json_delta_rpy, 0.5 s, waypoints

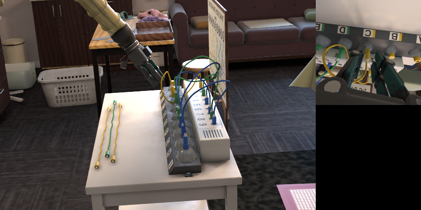R 929 38 929, 50 -24 -83, 48 88 3, 25. Base. Camera 303 -1841 1515, 30 90 -33, 94 -33 -6

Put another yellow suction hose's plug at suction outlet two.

{"arm": {"position": {"x": -64.2, "y": 34.7, "z": 51.4}, "rotation": {"roll": 27.1, "pitch": 15.2, "yaw": -11.2}}, "base": {"forward": 0.1, "left": 0.0, "turn_left": 0.0}}
